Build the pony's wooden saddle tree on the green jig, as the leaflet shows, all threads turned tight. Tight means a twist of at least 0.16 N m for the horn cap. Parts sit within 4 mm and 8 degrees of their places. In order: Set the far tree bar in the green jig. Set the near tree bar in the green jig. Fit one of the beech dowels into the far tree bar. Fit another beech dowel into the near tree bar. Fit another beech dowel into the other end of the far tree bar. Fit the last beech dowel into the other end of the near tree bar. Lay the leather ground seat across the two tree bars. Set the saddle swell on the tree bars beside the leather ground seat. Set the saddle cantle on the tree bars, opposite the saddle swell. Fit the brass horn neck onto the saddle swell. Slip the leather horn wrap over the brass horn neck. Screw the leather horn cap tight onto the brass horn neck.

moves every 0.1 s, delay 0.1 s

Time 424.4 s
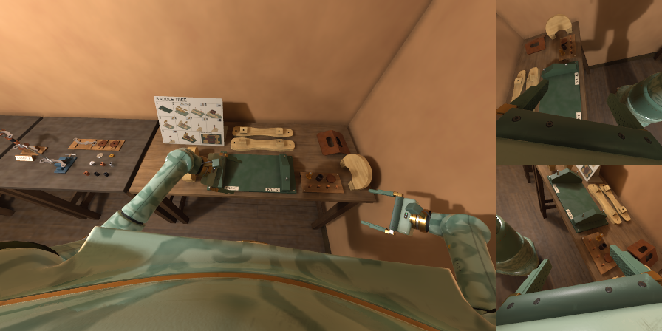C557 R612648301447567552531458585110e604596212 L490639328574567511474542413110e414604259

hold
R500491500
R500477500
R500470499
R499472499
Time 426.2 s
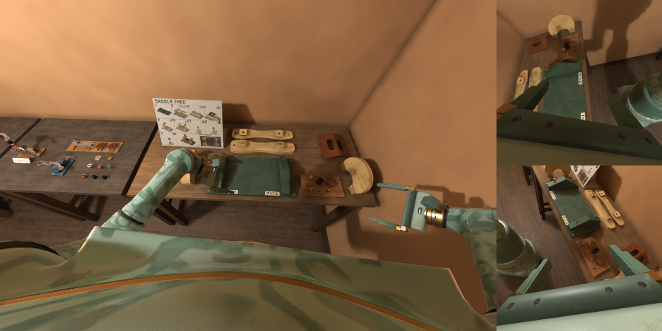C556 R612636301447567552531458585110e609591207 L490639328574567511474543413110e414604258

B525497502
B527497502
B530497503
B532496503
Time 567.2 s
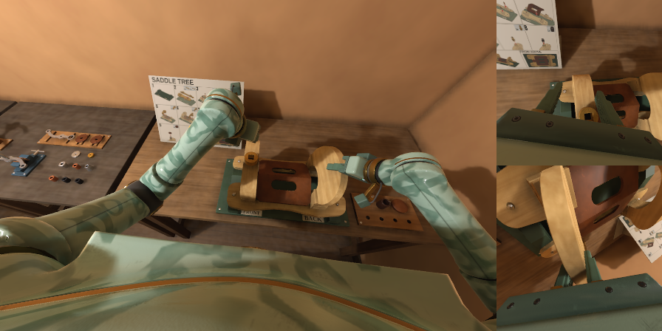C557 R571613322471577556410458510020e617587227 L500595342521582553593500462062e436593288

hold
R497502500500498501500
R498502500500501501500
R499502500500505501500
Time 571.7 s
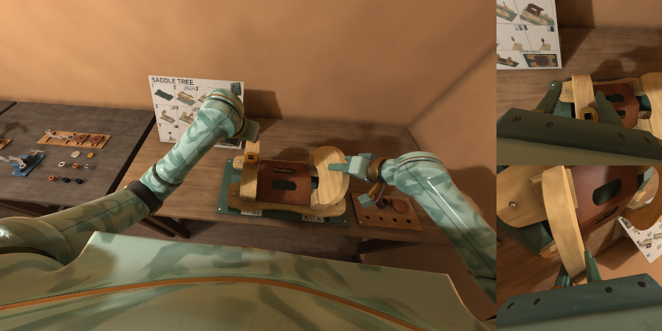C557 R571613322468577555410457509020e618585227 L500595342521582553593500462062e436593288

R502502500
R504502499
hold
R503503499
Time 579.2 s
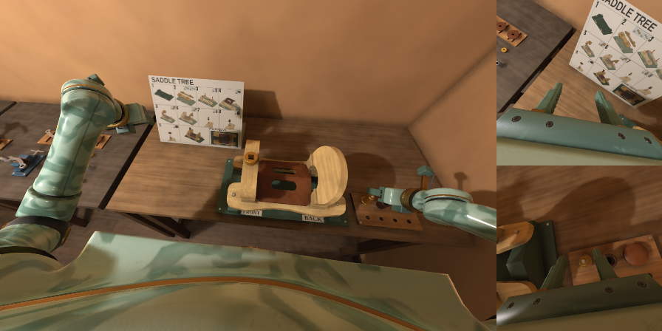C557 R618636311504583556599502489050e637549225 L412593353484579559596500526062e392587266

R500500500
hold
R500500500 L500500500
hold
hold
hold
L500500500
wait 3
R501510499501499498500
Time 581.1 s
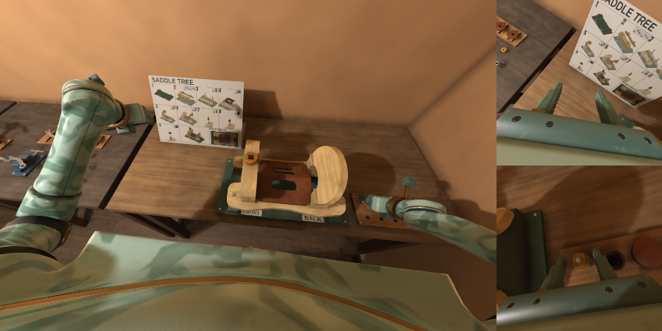C557 R619650311507582557599499489050e634560225 L412594353484579559596500526062e392587266

hold
R500499500500500500460
R500499500500500500460
R500500500500500500460
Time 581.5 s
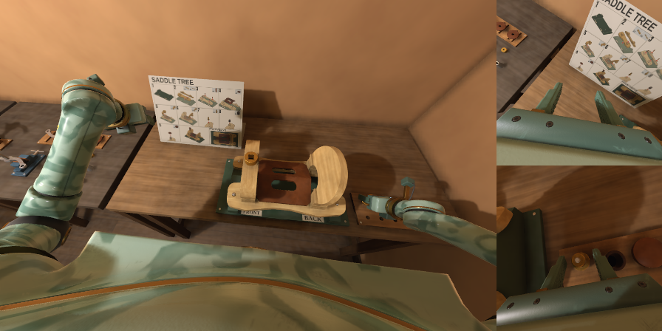C557 R619650311507582557599499489042e634561225 L412594353484579559596500526062e392587266

R500500500500500500490
R500500500500500500490
R500500500500500500490
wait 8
R500491500
R500479500
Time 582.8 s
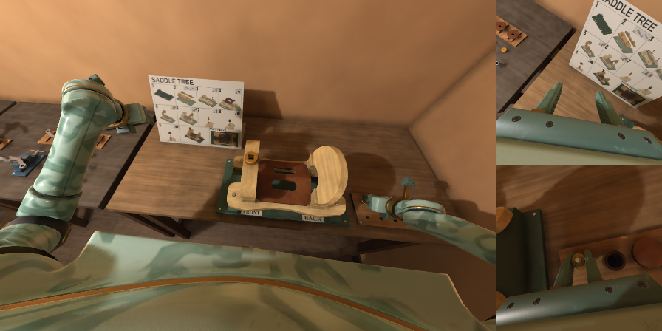C557 R619650311507582557599499489021e634561225 L412594353484579559596500526062e392587266

R499463502
R496452502
R491444505
R485439509 L500500500
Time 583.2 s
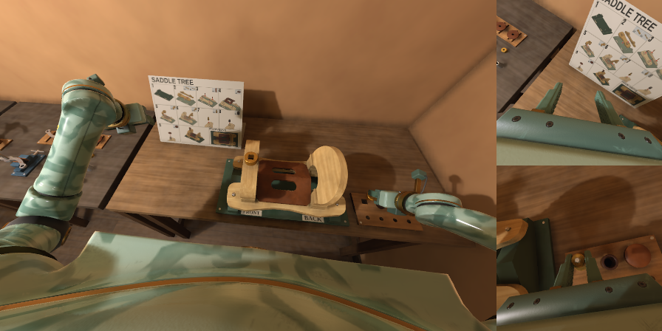C557 R619637311507582557599499489021e637551225 L412594353484579559596500526062e392587266

R478439513
R471441516
R464446519
R458451521
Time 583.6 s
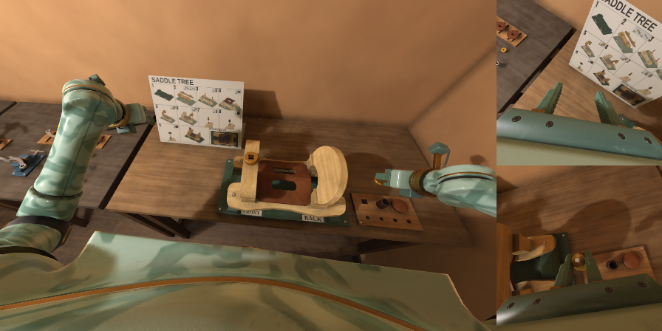C557 R610613316507582557599499489021e638542225 L412594353484579559596500526062e392587266

R452457522
R448462522
R444467520
R442471519
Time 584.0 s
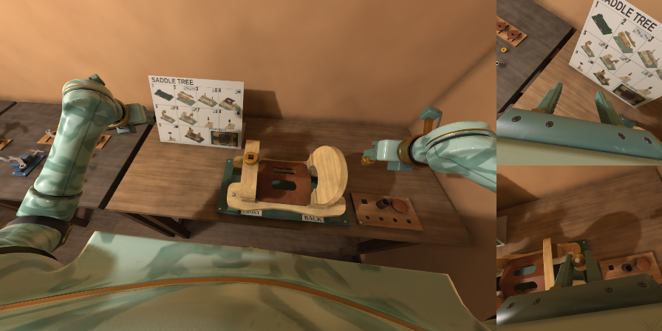C557 R591595325507582557599499489021e634555239 L412594353484579559596500526062e392587266

R439476516
R438481514
R436485510e455508558
R435488507500499500500
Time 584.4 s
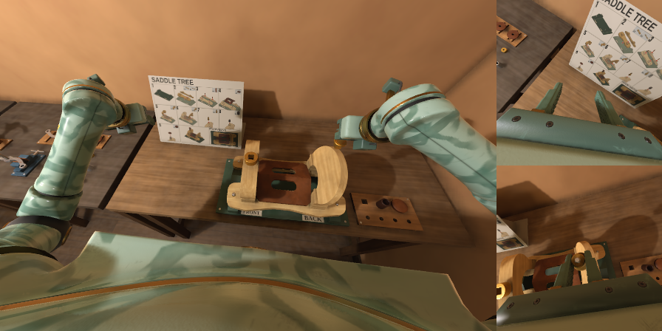C557 R566585332507582557599499489021e620564265 L412594353484579559596500527062e392587266

R434493503
R434496500
R433500497e447494536
R434504494e446494530
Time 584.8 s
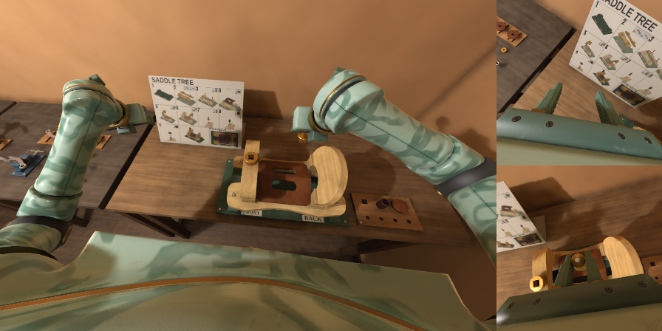C557 R542582335507582557599499490021e600563286 L412594353484579559596500527062e392587266

R435510490e448488526
R440516488
R454521490
R470523492
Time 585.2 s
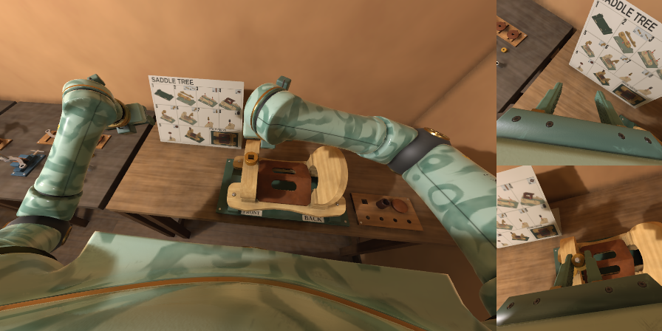C557 R512586332507581558599499490021e578559297 L413594353484579559596500526062e392587266

R487518495
R497511498
R501505499
R501503500
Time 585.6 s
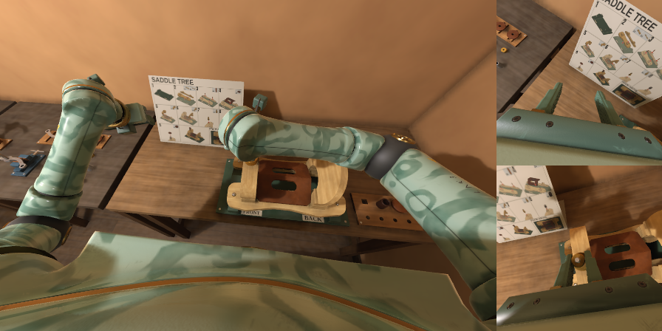C557 R504593330506582557599499490021e570564297 L412594353484579559596500526062e392587266

hold
R501501499
hold
hold
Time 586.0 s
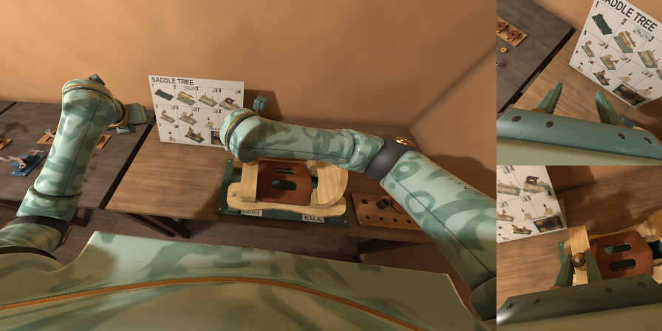C557 R504594330506582557599499490021e571565296 L412594353484579559596500526062e392587266

R500499500
hold
hold
R500501499
R500503500
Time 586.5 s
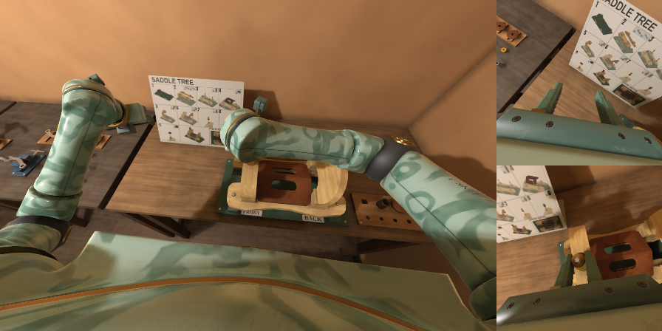C557 R504595330506582557599499490021e571565296 L412594353484579559596500526062e392587266

R500505500
R500505499
R500505499
R500505499
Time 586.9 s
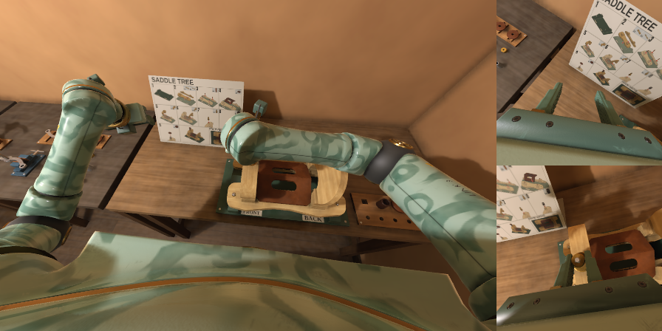C557 R504597330506582557599499490021e571566295 L412594353484579559596500526062e392587266

R500505499
R500505499
R500505500
R500505500
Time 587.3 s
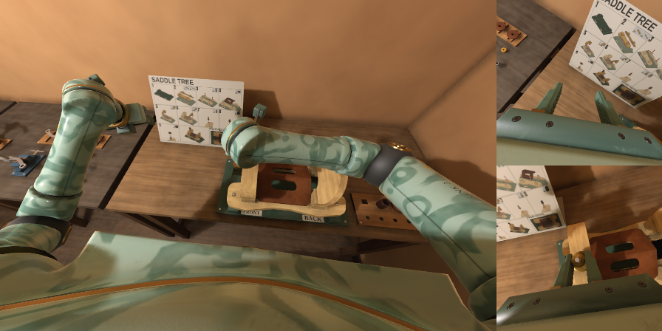C557 R504599330506582557599499490021e571568295 L412594353484579559596500526062e392587266

R500505500
R500505499
R500504499
hold
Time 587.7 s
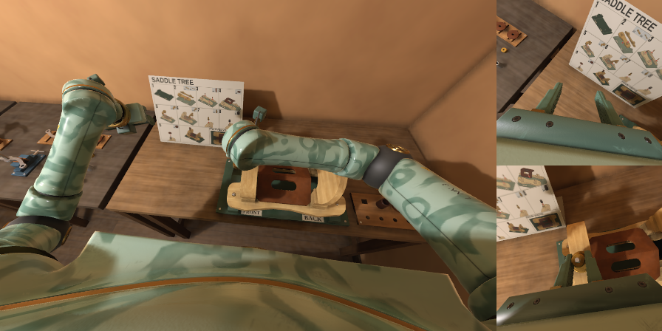C557 R504601330506581558599499490021e571569294 L412594353484579559596500526062e392587266

R500499500500500500500
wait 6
R500501499
R500503499
R500506499
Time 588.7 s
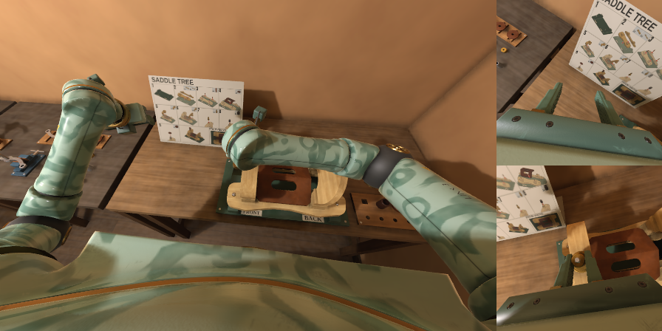C557 R504601330506582558599499490021e571568294 L412594353484579559596500526062e392587266

R500508499
R500510499
R500500500500500500500
R500499500499500500500
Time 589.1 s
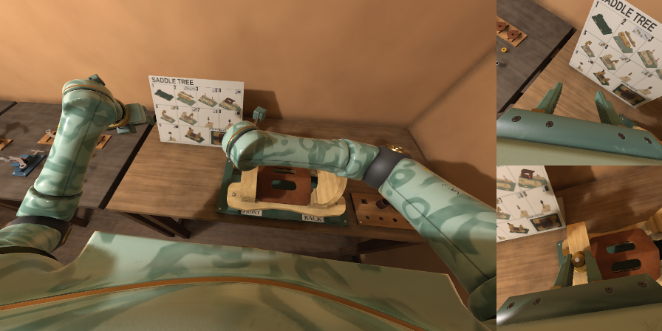C556 R504601331506581558599500490021e571569295 L412594354484579559596500526062e392587267

hold
hold
hold
hold
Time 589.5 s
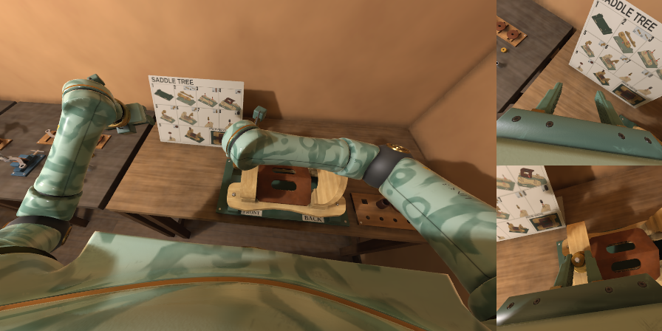C557 R504601330506582558599500490021e571568294 L412594353484579559596500526062e392587266

R500498499
R500494498
R500485499
R500478499499500500500
R500483499
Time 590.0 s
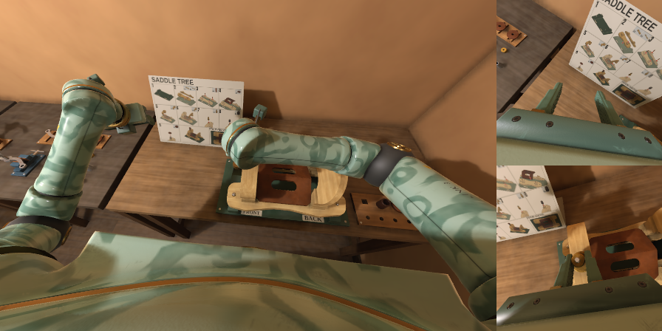C557 R504598330506581558599500490021e571567295 L412594353484579559596500526062e392587266

hold
R501500499
hold
hold
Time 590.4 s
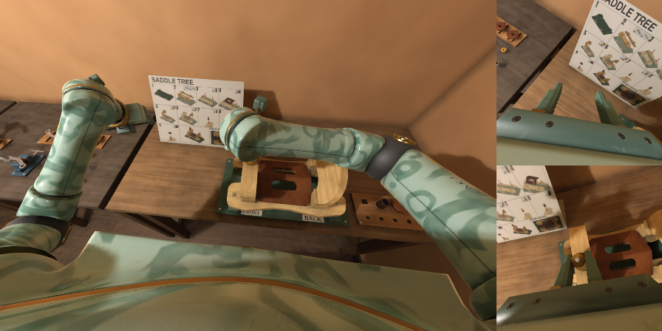C557 R504594330506582557599499490021e571564296 L412594353484579559596500526062e392587266

R500500499
hold
hold
hold
R500501499
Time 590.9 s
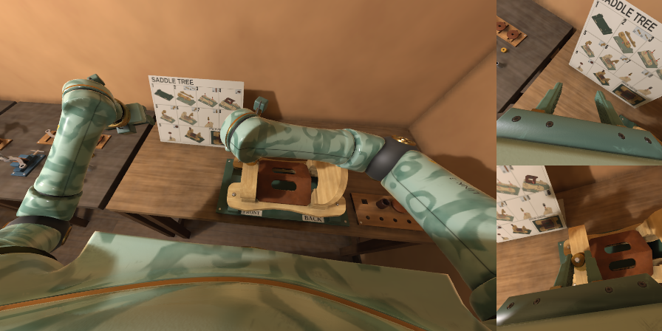C557 R504595330506582557599499490021e571564296 L412594353484579559596500526062e392587266

R499503500
R499504500
R500504500
R500505499
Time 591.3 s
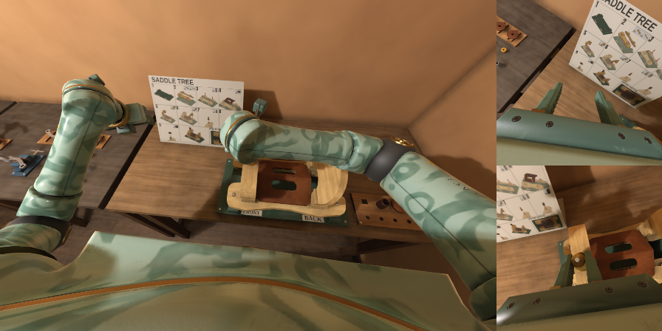C557 R504596330506582557599499490021e571565296 L412594353484579559596500526062e392587266

R500506499
R500505499
R500505499
R500505499
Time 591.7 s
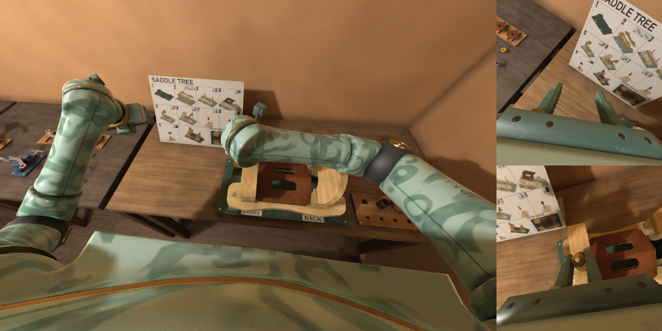C557 R504599330506582557599499490021e571567295 L412594353484579559596500526062e392587266

R500505499
R500505499
R500505499
R500505499
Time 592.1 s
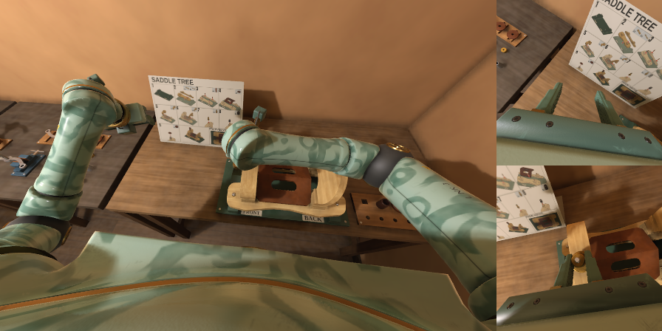C557 R504601330506582557599499490021e571568295 L412594353484579559596500526062e392587266

R500506499
hold
R500500500499500500500
hold
hold
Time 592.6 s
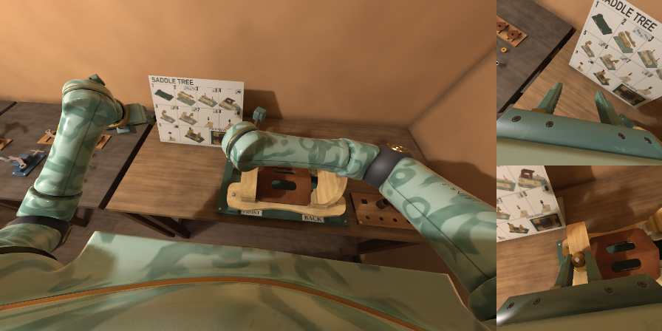C557 R504601330506581558599500490021e571568295 L412594353484579559596500526062e392587266

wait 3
R500501499499500500500
R500503499
R500506499
R500508499
